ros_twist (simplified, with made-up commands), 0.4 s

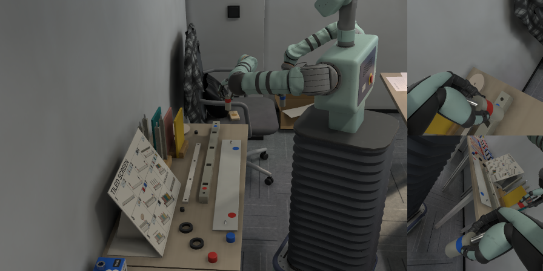R 366 -284 133, 0 0 -100, 17 98 0, 21, tips 13 22 104, 18 56 105, 3 56 105. L 538 -28 188, 0 0 -100, -98 -18 0, 22, tips 13 -21 105, 18 -56 105, 3 -56 105. Base. Camera -445 1773 1146, 46 -74 -49, -86 -51 -4

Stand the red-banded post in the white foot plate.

right_twist: {linear: {x: -0.002, y: -0.005, z: -0.001}, angular: {x: 0.01, y: 0.00, z: 0.00}}
right_gripper: {position: 0.007}
right_thumb: {thumb_x: 0.000, thumb_y: 0.000, thumb_z: 0.000}
right_index: {index_x: 0.000, index_y: 0.000, index_z: 0.000}
right_middle: {middle_x: 0.000, middle_y: 0.000, middle_z: 0.000}
left_twist: {linear: {x: -0.002, y: -0.005, z: 0.001}, angular: {x: 0.01, y: 0.00, z: 0.00}}
left_gripper: {position: 0.007}
left_thumb: {thumb_x: 0.000, thumb_y: 0.000, thumb_z: 0.000}
left_index: {index_x: 0.000, index_y: 0.000, index_z: 0.000}
left_middle: {middle_x: 0.000, middle_y: 0.000, middle_z: 0.000}
cmd_vel: {linear: {x: 0.010, y: 0.032}, angular: {z: 0.081}}
